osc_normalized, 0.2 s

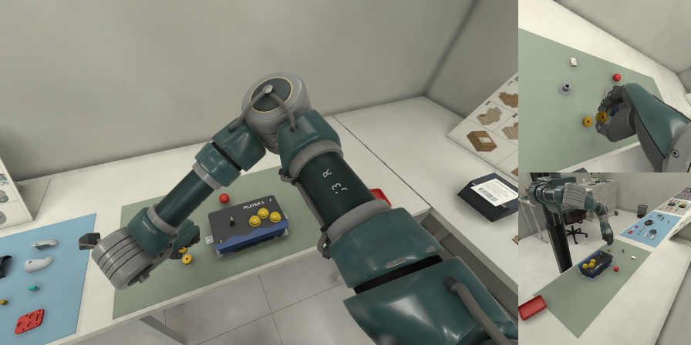R 431 66 78, 0 -1 -100, 85 -53 0, 17, tips 14 30 124, 23 62 125, 6 62 125, -10 43 56, -22 42 51. Base. Head -20 46. Camera 130 -29 608, 65 -24 -72, -34 -94 0

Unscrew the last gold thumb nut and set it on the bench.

[0.004, 0.267, -0.088, 0.000, 0.000, 0.000, 0.96, 0.000, 0.000, 0.000, 0.000, 0.000, 0.000, 0.000, 0.000, 0.000, 0.000, 0.000, 0.000, 0.000, 0.000, 0.000, 0.000, 0.000, 0.000, 0.000, 0.000]
